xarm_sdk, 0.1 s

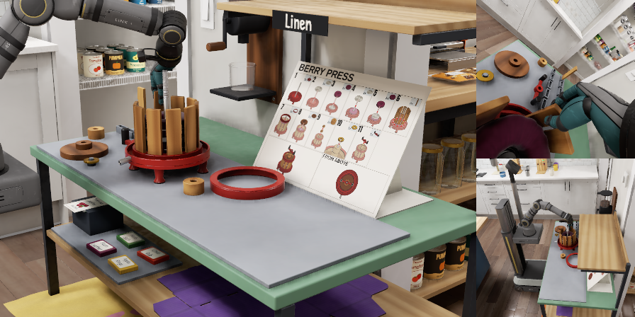R 515 -64 174, -1 -4 -100, 28 96 -4, 7, tips 12 28 105, 18 48 105, 3 47 106. Base. Camera -362 -1557 558, 57 76 -30, 80 -60 0
arm.set_servo_cartesian([514.6, -64.0, 173.9, -177.8, 0.0, 163.5])
arm.set_gripper_position(72)
arm.move_thumb(12.2, 27.8, 104.7)
arm.move_index(17.9, 47.6, 105.3)
arm.move_middle(2.8, 47.0, 105.9)
base.move(0.0, 0.0, 0.0)

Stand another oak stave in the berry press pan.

arm.set_servo_cartesian([514.5, -63.7, 165.6, -177.8, 0.0, 163.5])
arm.set_gripper_position(75)
arm.move_thumb(12.2, 26.8, 104.7)
arm.move_index(17.9, 47.6, 104.4)
arm.move_middle(2.8, 48.0, 105.9)
base.move(0.0, 0.2, 0.0)
